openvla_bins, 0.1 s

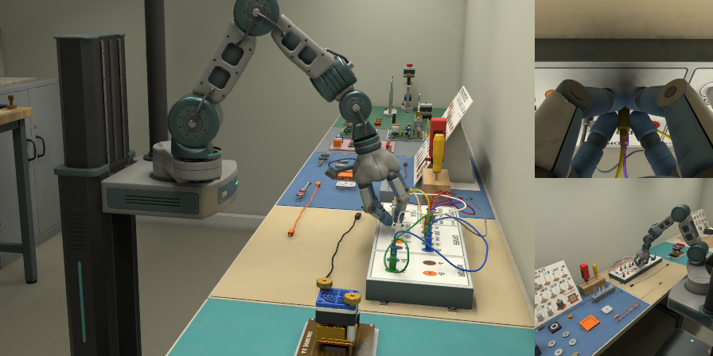R 275 87 1513, 33 93 16, 80 -37 48, 11, tips 0 -10 156, 12 0 157, 0 20 156, -20 0 156. Base. Camera 525, 1 -97 -24

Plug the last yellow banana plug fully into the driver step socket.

128 128 127 131 125 141 0 128 134 125 119 128 122 128 119 124 137 128 124 128 128 128
